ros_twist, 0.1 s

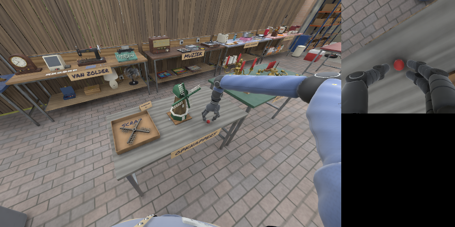R 864 -309 45, -1 0 -100, 4 100 0, 41, tips 0 -33 177, 15 31 178, -15 31 178. Base. Camera 141 -2 767, 73 4 -68, 5 -100 0

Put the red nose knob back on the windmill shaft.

twist: {linear: {x: 0.000, y: 0.001, z: -0.048}, angular: {x: 0.00, y: 0.00, z: 0.00}}
gripper: {position: 0.042}
thumb: {thumb_x: 0.000, thumb_y: 0.000, thumb_z: 0.000}
index: {index_x: 0.000, index_y: 0.000, index_z: 0.000}
middle: {middle_x: 0.000, middle_y: 0.000, middle_z: 0.000}
cmd_vel: {linear: {x: 0.000, y: 0.000}, angular: {z: 0.00}}
